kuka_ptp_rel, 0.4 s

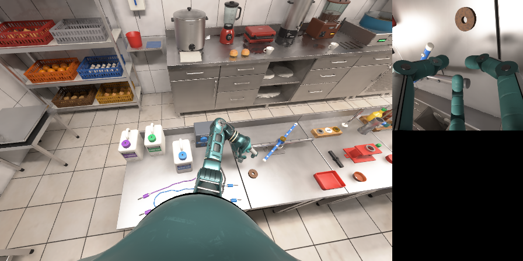R joints 11 31 66 -71 -107 -73, 486 -263 132, -5 -54 -84, 59 66 -46, 27, tips 0 -23 152, 18 11 151, -18 11 151. Torso joints 741. Base. Camera 106 1 829, 61 1 -79, 2 -100 0

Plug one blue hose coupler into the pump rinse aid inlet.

PTP_REL {A1 -9.62, A2 -21.73, A3 21.97, A4 -7.48, A5 8.60, A6 -8.98}
GRIP(32.5)
SET_middle({middle_x 0.1, middle_y -0.3, middle_z 1.0})
